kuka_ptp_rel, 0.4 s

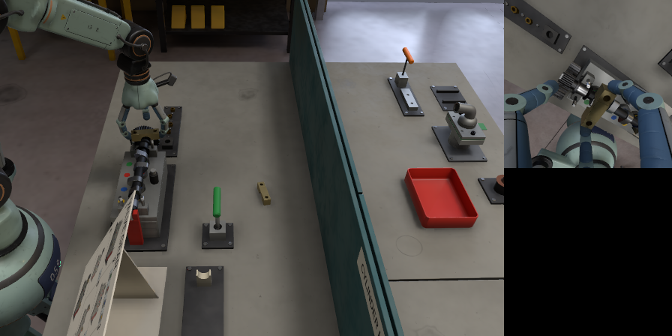R joints -40 5 116 -6 54 130, 301 249 187, 0 0 -100, 6 -100 0, 79, tips 0 -54 147, 40 17 149, -41 18 149. Torso joints 285. Base. Camera 497 -758 977, 6 73 -68, 100 -6 3

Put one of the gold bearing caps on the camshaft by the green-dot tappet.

PTP_REL {A1 -2.63, A2 1.55, A3 0.95, A4 -0.28, A5 -1.86, A6 5.84}
GRIP(63.7)
